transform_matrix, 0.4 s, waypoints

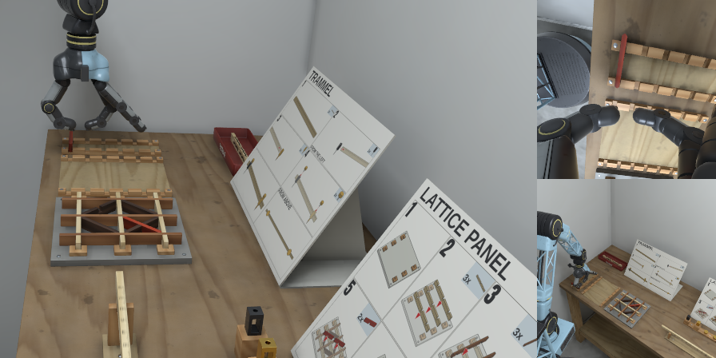R 544 37 56, 0 -1 -100, 99 -17 0, 17, tips 0 -21 158, 30 125 157, 0 19 160, -30 125 157. Camera 115 -1386 569, 51 78 -38, 86 -50 11
matrix: 0.167 0.986 -0.002 0.544 0.986 -0.167 -0.008 0.037 -0.009 -0.001 -1.000 0.056; gripper: 0.017; thumb: 0.000 -0.021 0.158; index: 0.030 0.125 0.157; middle: 0.000 0.019 0.160; ring: -0.030 0.125 0.157

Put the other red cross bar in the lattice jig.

matrix: 0.279 0.960 0.003 0.549 0.960 -0.279 -0.002 0.109 -0.002 0.003 -1.000 0.042; thumb: 0.000 -0.022 0.159; index: 0.030 0.124 0.157; middle: 0.000 0.019 0.161; ring: -0.030 0.124 0.157
